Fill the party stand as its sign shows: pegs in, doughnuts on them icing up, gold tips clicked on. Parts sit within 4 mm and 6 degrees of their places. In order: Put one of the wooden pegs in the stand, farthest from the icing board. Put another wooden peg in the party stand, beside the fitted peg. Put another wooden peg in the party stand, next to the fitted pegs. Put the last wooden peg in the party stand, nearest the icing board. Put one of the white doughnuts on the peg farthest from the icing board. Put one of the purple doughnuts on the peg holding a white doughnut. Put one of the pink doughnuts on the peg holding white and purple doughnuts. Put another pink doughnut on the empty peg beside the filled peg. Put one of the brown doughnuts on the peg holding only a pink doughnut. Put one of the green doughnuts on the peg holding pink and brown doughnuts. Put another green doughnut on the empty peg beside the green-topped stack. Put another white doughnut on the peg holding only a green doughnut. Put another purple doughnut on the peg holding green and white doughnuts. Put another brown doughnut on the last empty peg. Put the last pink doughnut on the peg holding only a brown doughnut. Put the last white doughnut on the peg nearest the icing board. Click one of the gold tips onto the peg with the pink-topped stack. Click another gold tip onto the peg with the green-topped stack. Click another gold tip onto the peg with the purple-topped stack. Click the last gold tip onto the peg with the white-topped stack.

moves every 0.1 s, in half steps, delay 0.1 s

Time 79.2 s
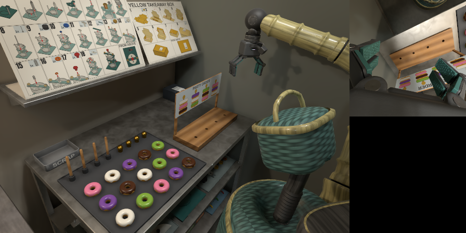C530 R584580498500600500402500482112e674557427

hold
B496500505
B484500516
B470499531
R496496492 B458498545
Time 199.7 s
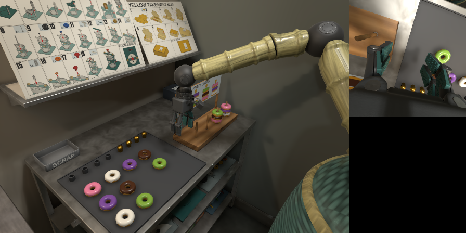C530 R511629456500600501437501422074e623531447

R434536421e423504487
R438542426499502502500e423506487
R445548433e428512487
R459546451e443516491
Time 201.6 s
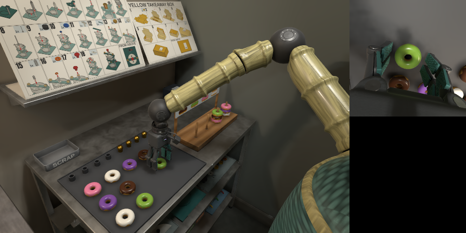C530 R490654431500600500437500423074e594538444

hold
hold
hold
R500500500500500500474
hold
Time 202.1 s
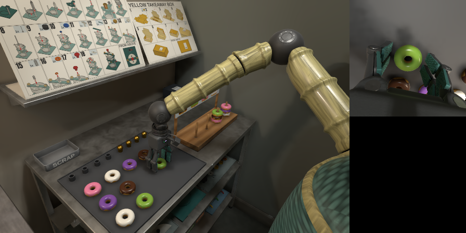C530 R490655432499600500437500423074e594539444

hold
hold
hold
hold
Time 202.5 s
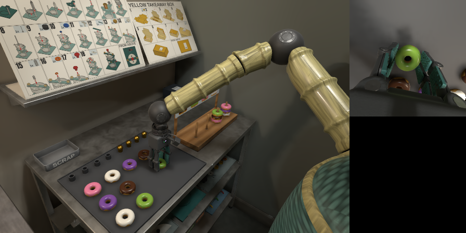C530 R490655432499600500437500423050e594538444

R500490500
R500472500
R507450507
R518430520e541476498
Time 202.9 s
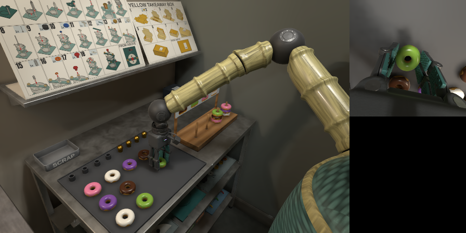C530 R490652432499600500437500422049e595537444

R534426539e560478506
R550438558e572484510
R559448569e577490513
R562456574e578496514
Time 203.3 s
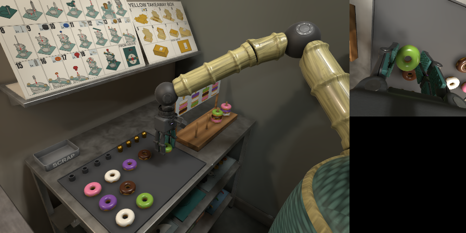C530 R499636442499600500437500423049e612532445

R566460577e575498512
R566466577e573500511
R566468577e570502509
R567472578e567506509
